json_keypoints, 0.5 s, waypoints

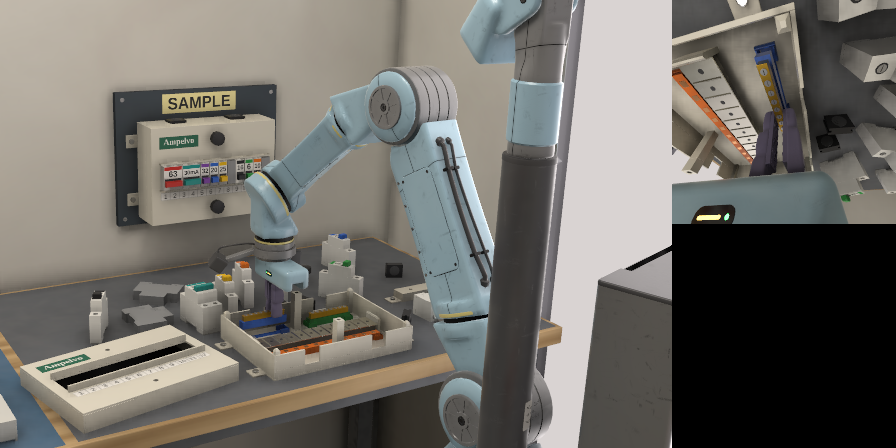R 515 -51 47, 0 0 -100, 96 -28 0, 7. Base. Camera -511 980 621, 63 -72 -28, -75 -66 4
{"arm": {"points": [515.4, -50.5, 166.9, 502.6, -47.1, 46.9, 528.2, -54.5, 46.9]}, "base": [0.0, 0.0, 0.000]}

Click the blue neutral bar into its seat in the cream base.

{"arm": {"points": [518.8, -50.9, 146.4, 506.2, -48.0, 26.6, 525.4, -53.5, 26.2]}, "base": [0.0, 0.1, 0.000]}
